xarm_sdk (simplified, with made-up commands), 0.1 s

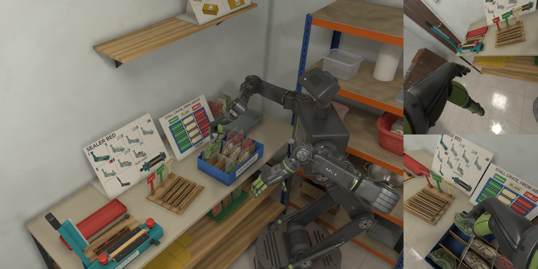R 498 -141 212, 15 33 -93, 87 -49 -4, 2, tips 15 38 125, 21 55 125, 4 54 124, -10 40 66, -21 39 59. L 308 360 344, 0 0 -100, -100 0 0, 96, tips 15 12 123, 21 -106 124, 4 -106 125, -13 -107 122, -28 -104 102. Base. Camera 554 1342 1361, 1 -80 -60, -100 2 -4
right.set_servo_cartesian([497.8, -140.8, 211.9, -177.6, -21.3, 60.0])
right.set_gripper_position(18)
right.move_thumb(14.6, 37.6, 124.6)
right.move_index(21.0, 55.1, 125.4)
right.move_middle(3.6, 54.2, 124.0)
right.move_ring(-9.8, 40.0, 66.1)
right.move_little(-21.2, 39.4, 59.1)
left.set_servo_cartesian([308.2, 360.0, 344.1, 179.9, -0.1, -90.0])
left.set_gripper_position(850)
left.move_thumb(15.0, 12.0, 123.1)
left.move_index(21.1, -105.7, 124.2)
left.move_middle(4.0, -106.2, 125.3)
left.move_ring(-12.6, -106.9, 121.5)
left.move_little(-28.2, -104.4, 102.2)
base.move(0.0, 0.0, 0.0)

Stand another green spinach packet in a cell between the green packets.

right.set_servo_cartesian([494.1, -141.0, 210.0, -177.6, -21.2, 61.0])
right.set_gripper_position(2)
right.move_thumb(15.6, 40.8, 124.2)
right.move_index(20.8, 52.0, 124.4)
right.move_middle(3.7, 52.6, 123.3)
right.move_ring(-9.8, 40.4, 65.5)
right.move_little(-21.4, 39.8, 58.9)
left.set_servo_cartesian([308.2, 360.1, 344.1, 180.0, 0.0, -90.0])
base.move(0.1, 0.2, 0.0)
